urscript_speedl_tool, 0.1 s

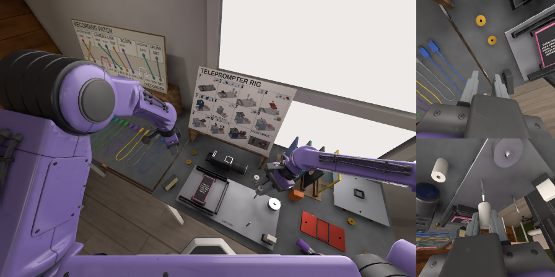R 210 605 220, -50 85 -17, 33 0 -94, 22. L -159 574 394, -1 100 -1, 43 0 -91, 29. Base. Head 0 52. Camera 1531, 0 78 62, 100 0 0

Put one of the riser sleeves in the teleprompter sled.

speedl(in_tool([0.015, 0.004, 0.027, -0.02, 0.00, -0.04]), a=5) # right
rq_move(255) # right
speedl(in_tool([0.000, 0.000, 0.000, 0.00, 0.00, 0.00]), a=5) # left
rq_move(177) # left
set_base([0.000, 0.000, 0.00])
set_head([0.00, 0.00])
